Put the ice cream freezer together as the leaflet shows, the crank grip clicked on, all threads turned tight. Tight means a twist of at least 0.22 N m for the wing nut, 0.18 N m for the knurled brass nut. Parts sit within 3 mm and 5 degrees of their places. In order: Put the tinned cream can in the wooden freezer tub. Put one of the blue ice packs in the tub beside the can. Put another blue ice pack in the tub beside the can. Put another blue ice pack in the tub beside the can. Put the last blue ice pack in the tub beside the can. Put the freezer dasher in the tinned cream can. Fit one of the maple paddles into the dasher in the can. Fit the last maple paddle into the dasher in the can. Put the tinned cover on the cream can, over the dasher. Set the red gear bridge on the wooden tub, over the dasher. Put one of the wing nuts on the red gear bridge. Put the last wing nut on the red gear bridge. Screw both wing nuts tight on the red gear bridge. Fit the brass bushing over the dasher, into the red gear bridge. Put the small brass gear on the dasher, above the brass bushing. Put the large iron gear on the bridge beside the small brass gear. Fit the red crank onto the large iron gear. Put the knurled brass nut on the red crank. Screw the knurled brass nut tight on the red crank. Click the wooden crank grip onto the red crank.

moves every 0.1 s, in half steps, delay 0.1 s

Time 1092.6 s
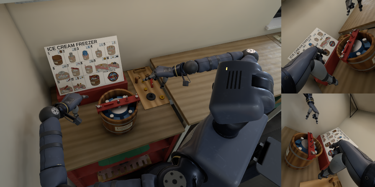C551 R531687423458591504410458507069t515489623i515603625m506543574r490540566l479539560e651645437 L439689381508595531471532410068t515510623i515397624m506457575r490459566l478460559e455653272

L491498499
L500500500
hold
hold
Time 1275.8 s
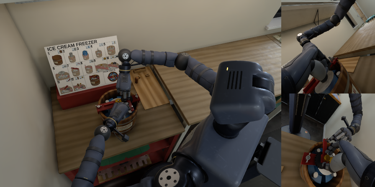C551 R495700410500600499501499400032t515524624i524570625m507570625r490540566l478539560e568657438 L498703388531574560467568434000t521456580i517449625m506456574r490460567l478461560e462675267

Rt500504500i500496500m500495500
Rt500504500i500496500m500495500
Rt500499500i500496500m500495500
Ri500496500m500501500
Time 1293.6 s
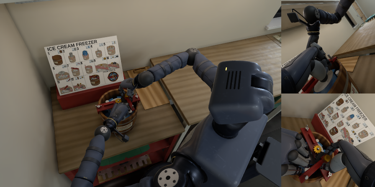C551 R495700410501600500415501552037t515521625i524573626m506573626r490540566l478539560e581653444 L498704388531574560467567434000t521456580i517453624m506456574r490460567l478461560e462675267

R504498501500408500500e552484516
R500498500498410501500
R498498501499416503500t500502500i500497500m500498500e519480506
R501500502499442503500t500506500i500493500m500494500
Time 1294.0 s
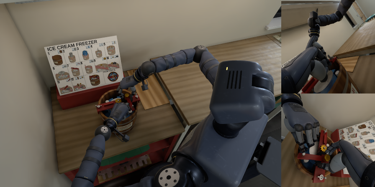C551 R495700410501600500401501488037t515521625i524572626m506573626r490540566l478539560e591651447 L499704388531574560467567434000t521456580i517452624m506456574r490460567l478461560e462675267

R508498504499474503500
R509500503t500506500i500493500m500494500
R505500503500500500500t500505500i500493500m500494500
Rt500505500i500497499m500499499
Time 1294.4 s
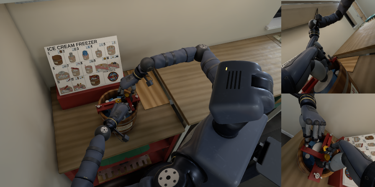C551 R496700411500600500405500469024t515528625i524567627m506568626r490540566l478539560e593649448 L499704388531574560467567434000t521456580i517452624m506456574r490460567l478461560e462675267

Rt500505500
R504502501500512500500t500502500i499496499m500497499
R504500501500528500500t501515495i498487497m500490497r500500499l500500499
R504500501499536498500t503527489i497480494m500482494r500500497l501500497
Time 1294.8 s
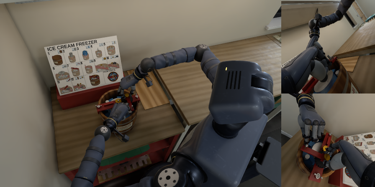C551 R496700411500600500403500475021t515531625i525566626m506568626r490540566l478539560e593649448 L499704388531574560467567434000t521456580i517453624m506456574r490460567l478461560e462675267

R504502501499538498500t505534484i496476491m499477490
R507502502500538500500t506533484i496479492r500500497l501501497
R509502501501540497500r500500497l501500498e491498499
R508502504501540497500t510533484m498476489l500500498e484494497 Li500499500
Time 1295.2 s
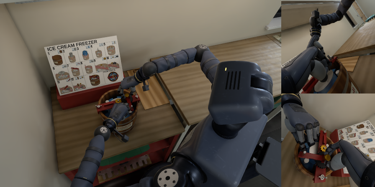C551 R496700410499600500400499505018t510533624i525562626m508570626r490540562l479540556e592649448 L498704388531574560467567434000t521456580i517453624m506456574r490460567l478461560e462675267

R508502504499540498500t511533485m498476490r500500497l500500498
R506500504499540498500
R506500504501540496500t512532485m498478491r500501497l500501498
R508500504501542497500
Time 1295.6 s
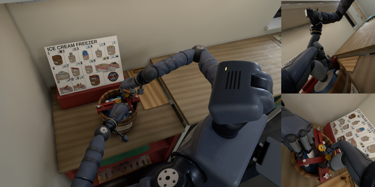C551 R496700410499600500404499529015t509534623i526561625m508567625r490540559l479540554e590650447 L498704388531574560467567434000t521456580i518453624m506456574r490460567l478461560e462675267

R508500506499542498500
R508500506499542498500t515532484r500501498l500501498
R508500506501542497500t517532484m498479491e467498490 Li499500500
R509500508501532497500
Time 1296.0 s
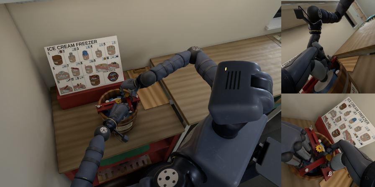C551 R496700409499600500416499554014t512535623i526559625m507569626r490541557l478541552e584651445 L498704388531574560467567434000t521456580i517452624m506456574r490460567l478461560e462675267

Rt507528486r500501499 Li500502500
Rt494516492i496485494m500478491
R516500509499504498500 Li500501500
R516500509m499479491 Li500499500
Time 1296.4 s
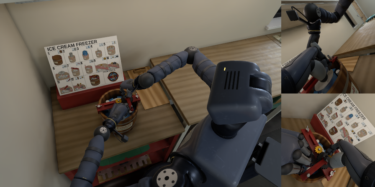C551 R495700409499600500421499561000t526550618i524557625m507567626r490542556l478542551e580651444 L498704388531574560467567434000t521456580i517454624m506456574r490460567l478461560e462675267

Rt494516492i496483493m498478491
hold
Rm499478490
Rt494517491m498477490 Li500498501
Ri496482492
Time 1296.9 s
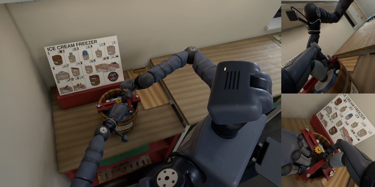C551 R495700409499600500421500561000t526550619i524557625m508566626r490542556l478542551e580651444 L498704388531574560467567434000t521456580i518455624m506456574r490460567l478461560e462675267

hold
Rt494518490
Rt496518490
Rt494512494i497487495m498481492r500500501l500500501
Rt491494501i499500498m498493496r500500503
Rt489476505i501512500m499504498r500498508l501497505
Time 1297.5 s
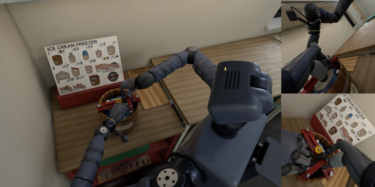C551 R495700409499600500421500562000t526549619i525557625m508566626r490542556l478542551e580651444 L498704388531574560467567434000t521456580i518453624m506456574r490460567l478461560e462675267

Rt489471506i499515500m499507499r500499506l501498505
Rt487468506m499507499
Rt489477501r500500502l500500502
Rt498494500m500501500r500500502l500500502
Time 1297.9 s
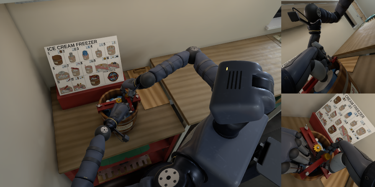C551 R497700410500600500422500562038t514520625i524572625m506573625r490541563l478540556e581651444 L499704388531574559466567434000t521456580i518453624m506456574r490460567l478461560e462675267

R497500497t502503500 Li499499500
R493498498i500501500r500500502l500500502
R488498502500498500500t502504500m500499500r500499501 L499500498
R489498504500476500500r500499501 L500500500
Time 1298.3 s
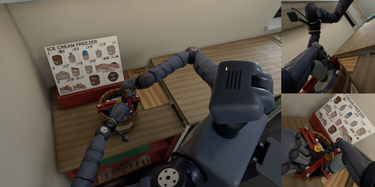C551 R496700410500600500421500562039t515520624i524573625m506573625r490541566l478539559e580651444 L499704388531574560467567434000t521456580i518454624m506456574r490460567l478461560e462675267

R494498502500442500500l501500501 Li500498501
R501498502500422500500 L503500501
R503498503500418500500e549486515
R503498501498418501500
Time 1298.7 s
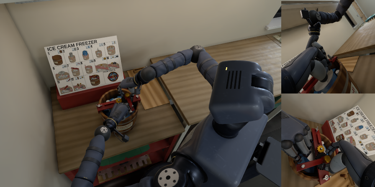C551 R495700410501600500403501524038t515520624i524573625m506573625r490540566l479539560e587650446 L499704388531574560467567434000t521456580i518453624m506456574r490460567l478461560e462675267

R500500500498418501500
R498500501499442503500
R498498501499474503500
hold
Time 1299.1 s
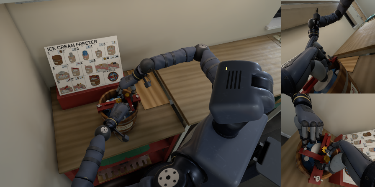C551 R495700411500600500403500475038t515520624i524573625m506573625r490540566l479539560e592648448 L499704388531574560467567434000t521456580i518452625m506456574r490460567l478461560e462675267

hold
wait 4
R502500499
hold
hold
